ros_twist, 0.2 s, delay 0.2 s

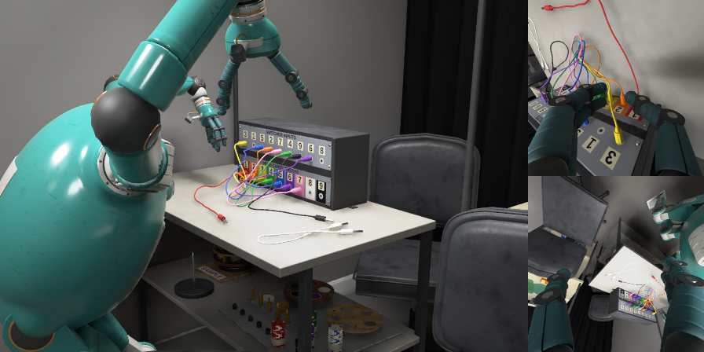R 280 -402 392, 25 25 -94, -83 55 -7, 126, tips 0 -75 146, 12 74 147, -12 74 147. L 432 545 149, 22 -50 -84, -8 85 -52, 25, tips 0 22 145, 12 -21 147, -12 -21 147. Base. Camera -26 -1320 490, 31 92 -23, 95 -32 0

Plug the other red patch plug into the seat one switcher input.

right_twist: {linear: {x: 0.000, y: 0.000, z: 0.000}, angular: {x: 0.00, y: 0.00, z: 0.00}}
right_gripper: {position: 0.126}
right_thumb: {thumb_x: 0.000, thumb_y: 0.000, thumb_z: 0.000}
right_index: {index_x: 0.000, index_y: 0.000, index_z: 0.000}
right_middle: {middle_x: 0.000, middle_y: 0.000, middle_z: 0.000}
left_twist: {linear: {x: -0.055, y: -0.230, z: 0.007}, angular: {x: 0.35, y: -0.02, z: -1.06}}
left_gripper: {position: 0.025}
left_thumb: {thumb_x: 0.000, thumb_y: 0.000, thumb_z: 0.000}
left_index: {index_x: 0.000, index_y: 0.000, index_z: 0.000}
left_middle: {middle_x: 0.000, middle_y: 0.000, middle_z: 0.000}
cmd_vel: {linear: {x: 0.000, y: 0.000}, angular: {z: 0.00}}
